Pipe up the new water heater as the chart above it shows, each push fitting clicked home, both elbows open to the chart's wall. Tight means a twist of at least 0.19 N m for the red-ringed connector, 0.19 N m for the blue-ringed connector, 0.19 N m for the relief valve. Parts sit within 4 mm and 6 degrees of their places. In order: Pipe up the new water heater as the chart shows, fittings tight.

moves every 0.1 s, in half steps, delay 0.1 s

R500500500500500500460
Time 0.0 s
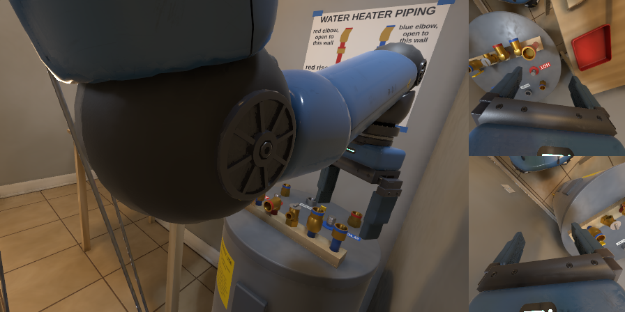C517 R552547330500600500472500596094e495506277 L523537440500600500471500596094e469503387

R491500483500502500460 L500494500504500497500
R475498456500502500460 L502484502509500492500
R462498432500504500500 L502474502510500490500
R452500420500506500460 L500468500510500490500
R446500419500506500471 L500470500507500493500
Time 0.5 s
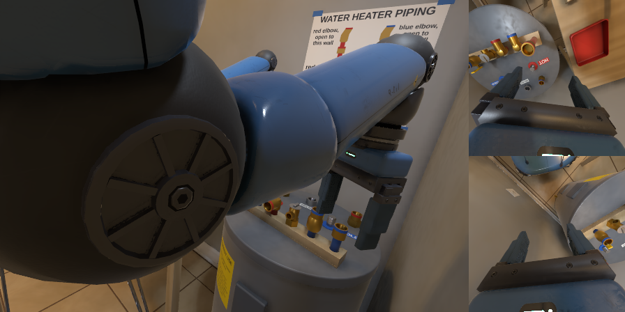C517 R545547317500600500475500597062e486510267 L523532441507600507471495596094e467505385

R444500419500504500500 L500480500503500495500
R445500427498504500500 L500490502
R449500436498504500500
R461500455500504500500 L500498502
R476500472
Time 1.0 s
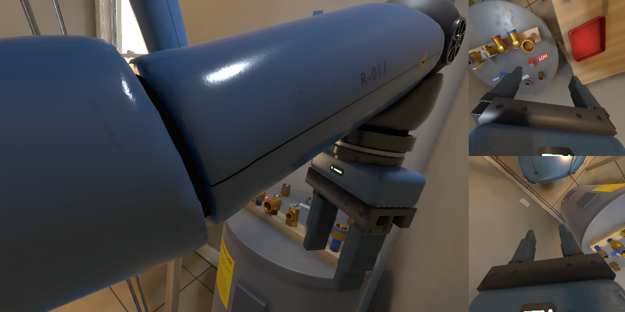C517 R531547298500600501478500598048e468510254 L523529441509599508471494596094e467505385

R489500486
R495500495
hold
hold
hold
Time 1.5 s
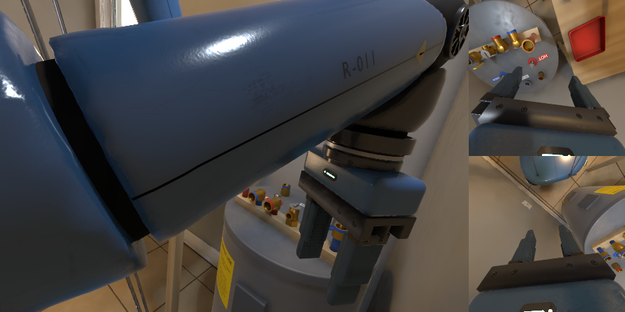C517 R530547296500600500479500598048e466510252 L523529441509599508471494596094e467505385

R500500500 B500500505
B500500513
B501500521
B502500529
B502500537
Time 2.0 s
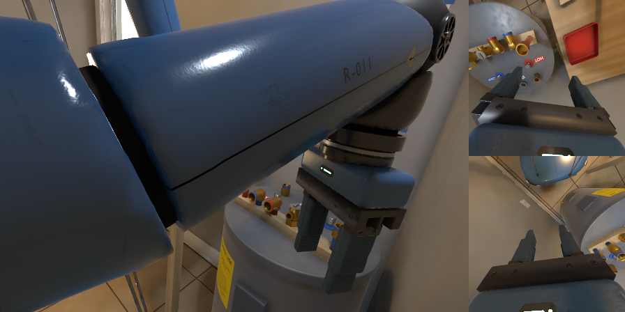C517 R530547302500600500473500596048e470510254 L515529446508599509466494594094e463505386

B501500544
B502501551
B502501557
B503500563
B502500568
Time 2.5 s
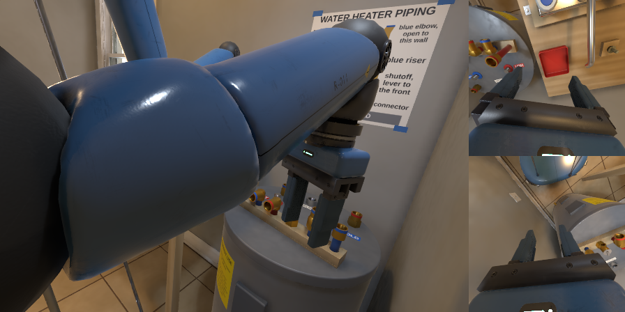C517 R530547321500600500454500589048e480510262 L486529459506599510447494585094e446505390

B503500572
B503501575
B503500578
B503501581
B503500582
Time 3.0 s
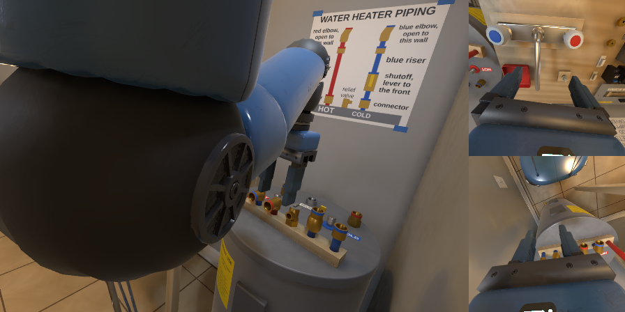C517 R523547347500600500430500572048e492510276 L441529466503599512425494566094e423505389

B503501581
B503500581
B504501579
B503500577
B503500573
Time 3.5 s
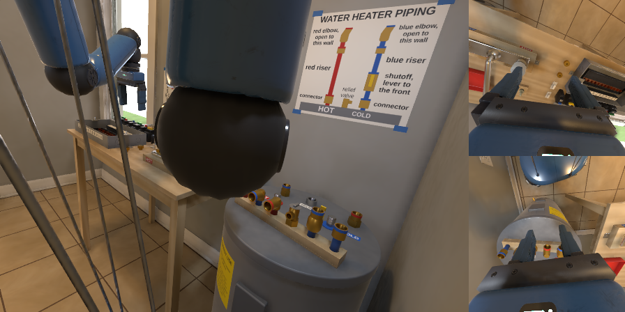C517 R507547371500600500412500547048e499510294 L393529460499599512409494540094e399505381

B503500570
B503501565
B502501560
B502500553
B502500547
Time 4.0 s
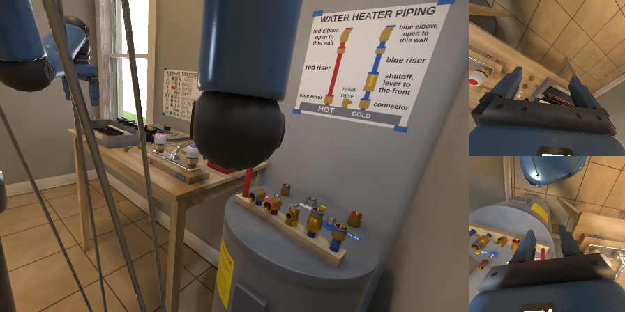C517 R490547386500600500403500525048e501510310 L358529445497599511402495517094e383505369

B501500539
B501500532
B501500524
B501500516
B500500507
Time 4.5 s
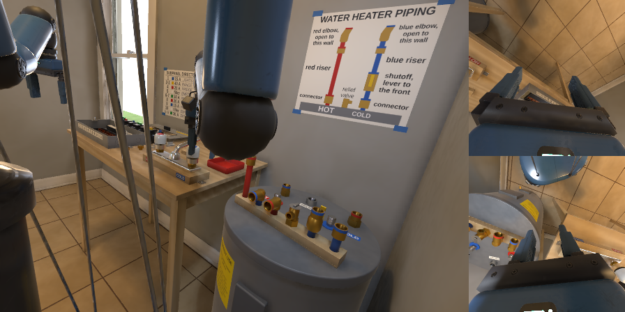C517 R481547391500600500401500514048e501510317 L344529435495599511400494506094e377505363

hold
hold
R526508517500506500500
R550516537500510500500
R568520548500514500500
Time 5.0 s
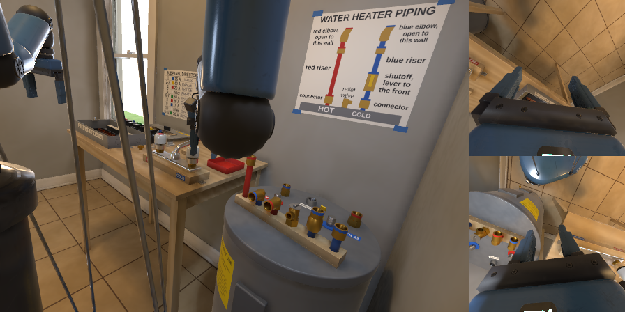C517 R487548395500600500402500518048e500511319 L344529435495599511400494506094e377505363

R580524546500518500500
R589528538500520500500
R592528531502522498500
R593528519502522498500
R594528510500522498500
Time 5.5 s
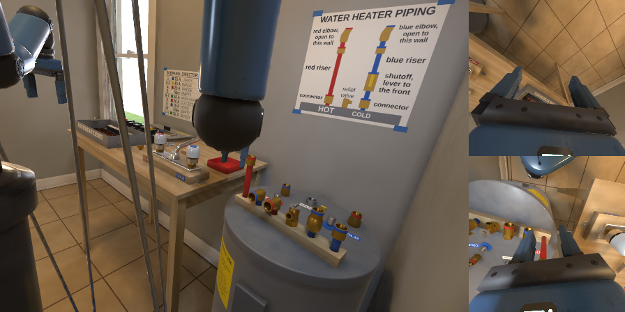C517 R510556405499600500407499536048e499511327 L343529435495599511400494506094e377505363

R596530500500522498500
R596530492500522498500
R594530482500522498500
R591530474502520498500
R589528465502520498500
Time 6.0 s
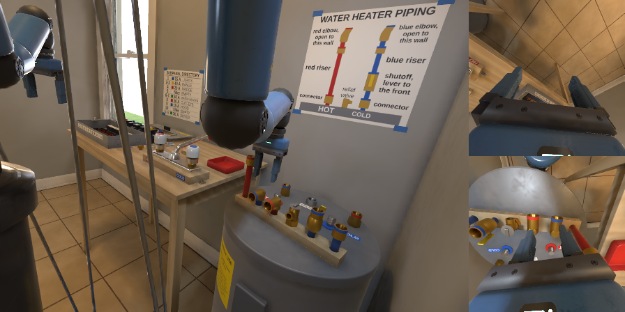C517 R536564402500600500416500554048e501511331 L343529435495599511400494506094e377505363

R585526455500518500500
R574522453500514500500
R561520456500510498500
R538514466
R520506478
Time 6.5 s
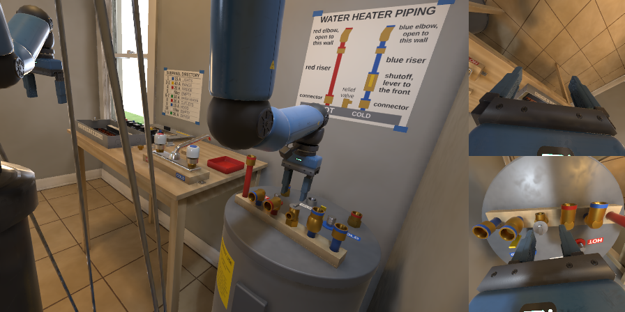C517 R554570391499600500423499563048e502511330 L344529435495599511400494506094e377505363

R508502490
hold
hold
hold
hold
R500522500
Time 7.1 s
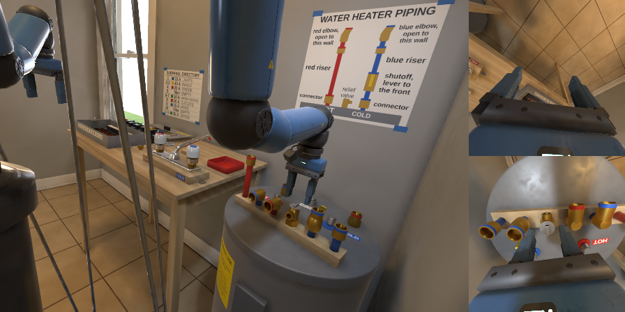C517 R555570390500600500422500563048e502511330 L343529435495599511400494506094e377505363

R500544502500498500500
R500550502
R500544500
R500526498
hold
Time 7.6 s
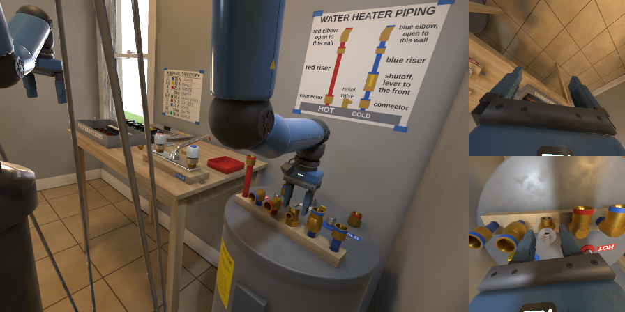C517 R555581390500600500422500562048e503511331 L344529435495599511400494506094e377505363

hold
R498500500500500500469
hold
hold
hold
